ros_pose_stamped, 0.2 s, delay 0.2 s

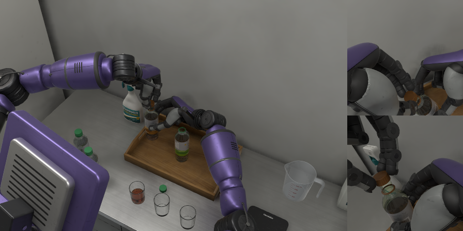R 889 139 122, -41 71 -57, 87 50 0, 54, tips 27 41 217, 42 121 219, 11 122 219, -18 75 98, -39 73 89. L 884 146 253, 1 0 -100, -99 -17 -1, 23, tips 27 -56 217, 42 -106 219, 11 -104 219, -18 -75 98, -39 -73 89. Camera -193 -586 1491, 61 34 -72, 49 -87 0
right_pose: {position: {x: 0.8893, y: 0.1394, z: 0.1218}, orientation: {x: -0.445, y: -0.768, z: -0.231, w: 0.400}}
right_gripper: {position: 0.0541}
right_thumb: {thumb_x: 0.0266, thumb_y: 0.0414, thumb_z: 0.2170}
right_index: {index_x: 0.0417, index_y: 0.1211, index_z: 0.2192}
right_middle: {middle_x: 0.0111, middle_y: 0.1221, middle_z: 0.2187}
right_ring: {ring_x: -0.0178, ring_y: 0.0748, ring_z: 0.0983}
right_little: {little_x: -0.0387, little_y: 0.0730, little_z: 0.0894}
left_pose: {position: {x: 0.8841, y: 0.1461, z: 0.2532}, orientation: {x: -0.764, y: 0.645, z: -0.004, w: 0.002}}
left_gripper: {position: 0.0226}
left_thumb: {thumb_x: 0.0270, thumb_y: -0.0559, thumb_z: 0.2174}
left_index: {index_x: 0.0418, index_y: -0.1057, index_z: 0.2192}
left_middle: {middle_x: 0.0113, middle_y: -0.1037, middle_z: 0.2191}
left_ring: {ring_x: -0.0178, ring_y: -0.0748, ring_z: 0.0978}
left_little: {little_x: -0.0388, little_y: -0.0731, little_z: 0.0886}

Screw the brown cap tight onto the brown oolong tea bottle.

right_pose: {position: {x: 0.8894, y: 0.1391, z: 0.1221}, orientation: {x: -0.445, y: -0.768, z: -0.231, w: 0.400}}
right_gripper: {position: 0.0391}
right_thumb: {thumb_x: 0.0286, thumb_y: 0.0642, thumb_z: 0.2119}
right_index: {index_x: 0.0403, index_y: 0.1095, index_z: 0.2167}
right_middle: {middle_x: 0.0107, middle_y: 0.1114, middle_z: 0.2155}
right_ring: {ring_x: -0.0181, ring_y: 0.0746, ring_z: 0.0979}
right_little: {little_x: -0.0376, little_y: 0.0723, little_z: 0.0899}
left_pose: {position: {x: 0.8840, y: 0.1461, z: 0.2532}, orientation: {x: -0.764, y: 0.645, z: -0.003, w: 0.002}}
left_gripper: {position: 0.0073}
left_thumb: {thumb_x: 0.0280, thumb_y: -0.0665, thumb_z: 0.2149}
left_index: {index_x: 0.0405, index_y: -0.0992, index_z: 0.2173}
left_middle: {middle_x: 0.0111, middle_y: -0.0987, middle_z: 0.2171}
left_ring: {ring_x: -0.0174, ring_y: -0.0749, ring_z: 0.0974}
left_little: {little_x: -0.0380, little_y: -0.0730, little_z: 0.0886}
